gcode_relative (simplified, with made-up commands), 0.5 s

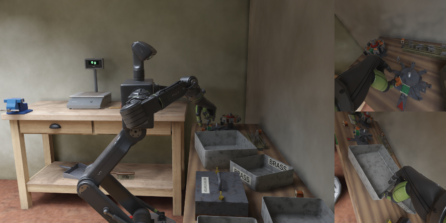R 339 -311 214, -1 0 -100, 87 50 -1, 13, tips 15 27 124, 15 67 126, 7 43 74, -10 40 66, -21 39 60. L 453 150 118, 24 -31 -92, -78 -62 1, 14, tips 14 -28 124, 15 -67 125, 7 -45 63, -10 -43 56, -22 -42 51. Base. Camera 128 -1639 562, 3 98 -21, 100 -3 -2

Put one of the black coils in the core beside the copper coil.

T1 G91 G1 X-0.3 Y0.6 Z0.3 A0.0 B0.0 C0.0 S13.0
T2 G91 G1 X43.0 Y97.8 Z18.7 A0.9 B0.5 C7.1 S18.0
T2 M100 (thumb) 0.5 1.2 0.0
T2 M100 (index) 0.0 -1.0 0.0
T2 M100 (middle) 0.0 1.0 7.9
T2 M100 (ring) 0.1 2.4 7.2
T2 M100 (little) 0.1 1.0 6.1
